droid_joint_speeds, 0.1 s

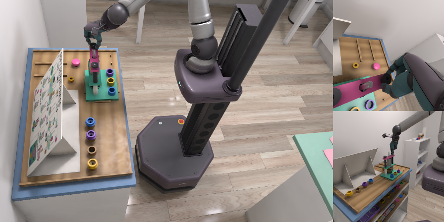R joints 62 35 69 113 -82 53 93, 521 -116 226, 0 0 -100, 73 -68 0, 13, tips 15 28 124, 15 66 125, 7 45 63, -10 42 56, -22 41 51. Torso joints 728. Base. Camera 546 880 1116, -25 -55 -79, -97 19 17

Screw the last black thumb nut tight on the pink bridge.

[-0.87, 0.25, -0.52, -0.66, 0.57, 1.24, 1.39, 1.00, 0.000, 0.000, 0.000, 0.000, 0.000, 0.000, 0.000, 0.000, 0.000, 0.000, 0.000, 0.000, 0.000, 0.000, 0.000, 0.001, 0.000, 0.000, 0.00]
